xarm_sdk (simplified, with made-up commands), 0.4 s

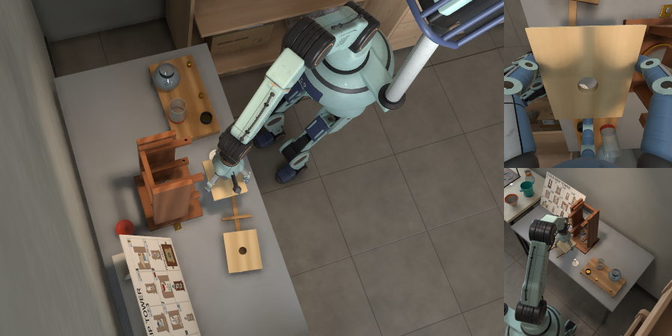R 494 159 148, 3 0 -100, 72 -69 2, 119, tips 0 -71 148, 60 34 148, -55 32 149. Base. Camera 938 578 1945, -28 -21 -94, -85 51 14
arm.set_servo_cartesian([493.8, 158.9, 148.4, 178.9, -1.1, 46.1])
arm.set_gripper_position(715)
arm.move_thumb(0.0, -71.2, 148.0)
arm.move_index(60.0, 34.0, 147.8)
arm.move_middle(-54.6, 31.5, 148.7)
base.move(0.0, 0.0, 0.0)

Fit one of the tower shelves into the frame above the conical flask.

arm.set_servo_cartesian([521.9, 129.2, 172.7, 178.7, -0.7, 48.5])
arm.set_gripper_position(627)
arm.move_thumb(1.0, -58.4, 150.0)
arm.move_index(46.9, 19.0, 149.9)
arm.move_middle(-46.5, 24.6, 149.7)
